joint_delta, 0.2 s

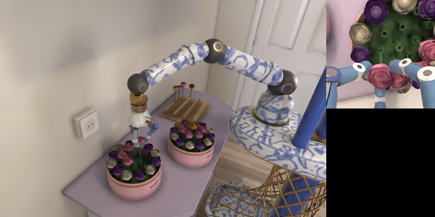R joints -26 64 42 59 -39 70 16, 494 430 175, 0 1 -100, 68 73 0, 30, tips 0 -23 146, 21 10 146, -20 11 146. Torso joints 583. Base. Camera 90 952 725, 43 -74 -52, -86 -51 3

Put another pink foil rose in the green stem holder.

R498520488508494470504485t500502499i498499499m502498499 B500500500
